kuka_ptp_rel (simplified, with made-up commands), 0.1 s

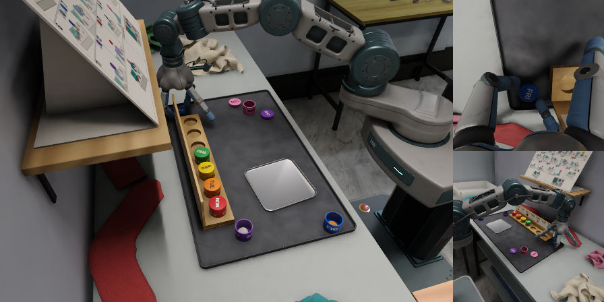R joints 46 -21 58 51 1 71 -65, 650 -342 24, 0 0 -100, 77 64 0, 50, tips 0 -35 158, 124 0 138, 0 34 158, -124 0 138. Torso joints 524. Base. Camera 746 526 650, -20 -70 -69, -96 28 -1

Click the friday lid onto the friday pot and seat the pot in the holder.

GRIP(43.7)
SET_thumb({thumb_x 0.0, thumb_y 5.0, thumb_z 0.0})
SET_middle({middle_x 0.0, middle_y -4.5, middle_z 0.4})
